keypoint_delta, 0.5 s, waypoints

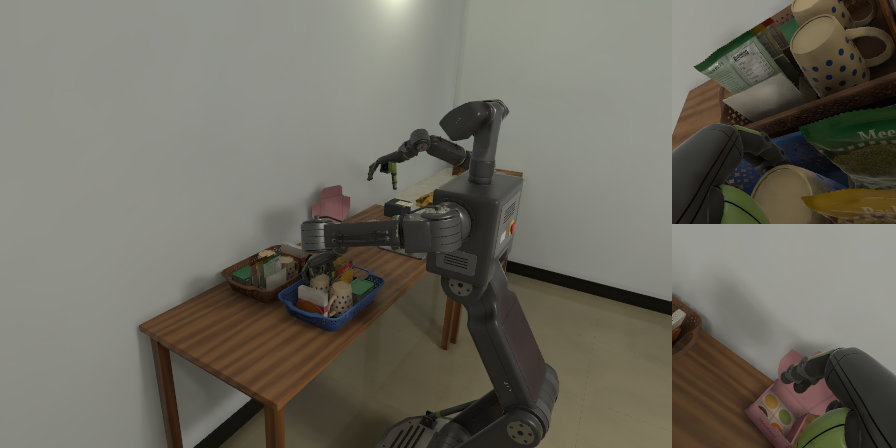R 189 449 1628, -14 99 10, -82 -17 55, 96, tips 15 -9 124, 24 102 125, 6 102 125, -10 40 66, -21 39 59. L -43 741 1359, 1 100 -2, 98 -1 -17, 62, tips 15 -7 125, 24 -84 125, 7 -84 125, -10 -43 56, -22 -42 51. Base. Camera 830, 1 36 93, 100 -2 0

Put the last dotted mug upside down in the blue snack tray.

R500500500496500503503501498t500501500i500500500m500501500r500500499l500500500 L500502500512499497488500501t500507500i500492500m500492500r500501501l501501502 B500500500
